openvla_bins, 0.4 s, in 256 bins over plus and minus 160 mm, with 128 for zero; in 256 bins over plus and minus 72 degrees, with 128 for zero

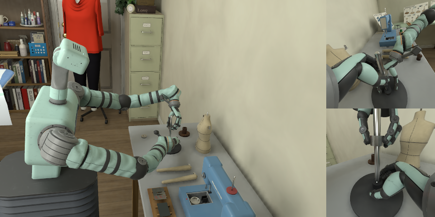R 36 196 1524, -30 33 90, 89 -25 39, 45, tips 13 10 104, 18 69 105, 3 67 105. L 41 99 1482, -43 90 2, -69 -35 63, 20, tips 14 -23 105, 18 -55 105, 3 -56 105. Base. Camera 860, 6 -90 -43

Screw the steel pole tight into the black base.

128 128 128 128 128 128 154 129 127 128 128 128 128 128 130 128 128 128 128 128 129 128 88 130 142 131 128 118 130 127 122 129 128 128 128
